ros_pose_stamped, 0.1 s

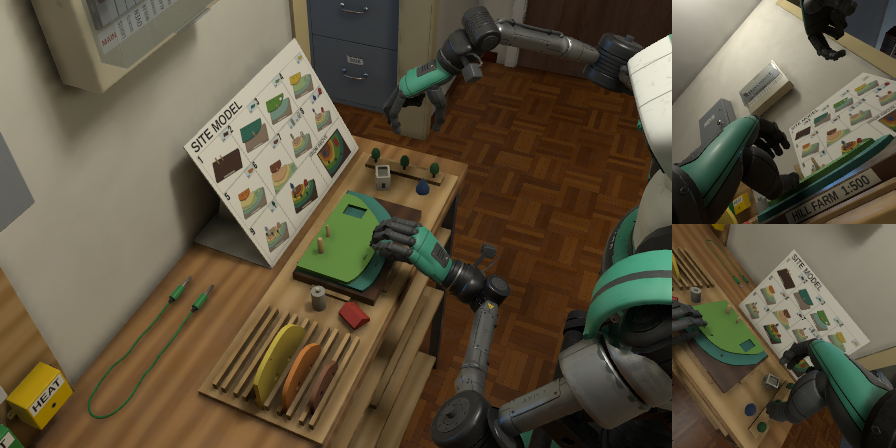R 523 -213 215, -1 0 -100, 94 35 -1, 60, tips 15 9 124, 24 84 126, 6 85 125, -10 40 66, -22 39 60. L 511 -11 89, 96 2 -27, -27 2 -96, 34, tips 15 -16 124, 22 -67 123, 5 -64 122, -11 -64 119, -27 -67 108. Base. Camera 190 780 973, 33 -63 -70, -90 -43 -4
right_pose: {position: {x: 0.5226, y: -0.2133, z: 0.2146}, orientation: {x: -0.570, y: -0.821, z: 0.004, w: 0.002}}
right_gripper: {position: 0.0602}
right_thumb: {thumb_x: 0.0150, thumb_y: 0.0092, thumb_z: 0.1243}
right_index: {index_x: 0.0237, index_y: 0.0841, index_z: 0.1256}
right_middle: {middle_x: 0.0058, middle_y: 0.0848, middle_z: 0.1254}
right_ring: {ring_x: -0.0097, ring_y: 0.0397, ring_z: 0.0658}
right_little: {little_x: -0.0216, little_y: 0.0394, little_z: 0.0601}
left_pose: {position: {x: 0.5111, y: -0.0112, z: 0.0889}, orientation: {x: -0.565, y: 0.564, z: -0.416, w: 0.436}}
left_gripper: {position: 0.0339}
left_thumb: {thumb_x: 0.0150, thumb_y: -0.0164, thumb_z: 0.1237}
left_index: {index_x: 0.0217, index_y: -0.0667, index_z: 0.1226}
left_middle: {middle_x: 0.0046, middle_y: -0.0638, middle_z: 0.1215}
left_ring: {ring_x: -0.0111, ring_y: -0.0641, ring_z: 0.1185}
left_little: {little_x: -0.0270, little_y: -0.0672, little_z: 0.1083}
base: {forward: 0.0000, left: 0.0000, turn_left: 0.000}

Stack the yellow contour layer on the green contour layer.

right_pose: {position: {x: 0.5227, y: -0.2130, z: 0.2150}, orientation: {x: -0.570, y: -0.821, z: 0.004, w: 0.002}}
right_gripper: {position: 0.0603}
right_thumb: {thumb_x: 0.0143, thumb_y: 0.0092, thumb_z: 0.1243}
right_index: {index_x: 0.0238, index_y: 0.0843, index_z: 0.1256}
right_middle: {middle_x: 0.0058, middle_y: 0.0846, middle_z: 0.1253}
right_ring: {ring_x: -0.0098, ring_y: 0.0397, ring_z: 0.0657}
right_little: {little_x: -0.0214, little_y: 0.0395, little_z: 0.0600}
left_pose: {position: {x: 0.5113, y: 0.0063, z: 0.1085}, orientation: {x: -0.596, y: 0.591, z: -0.374, w: 0.395}}
left_gripper: {position: 0.0393}
left_thumb: {thumb_x: 0.0150, thumb_y: -0.0186, thumb_z: 0.1244}
left_index: {index_x: 0.0211, index_y: -0.0724, index_z: 0.1253}
left_middle: {middle_x: 0.0039, middle_y: -0.0733, middle_z: 0.1251}
left_ring: {ring_x: -0.0121, ring_y: -0.0735, ring_z: 0.1215}
left_little: {little_x: -0.0269, little_y: -0.0746, little_z: 0.1091}
base: {forward: -0.0001, left: 0.0001, turn_left: 0.000}
